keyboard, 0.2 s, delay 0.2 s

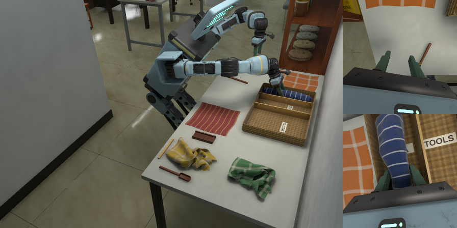R 632 989 1477, 43 87 -23, -47 0 -88, 52. L 536 863 1795, 0 100 0, -67 0 -74, 50. Base. Camera 1825, -4 60 80, 100 7 0

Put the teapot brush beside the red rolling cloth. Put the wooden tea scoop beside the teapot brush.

R> a2 r4 w1 z10
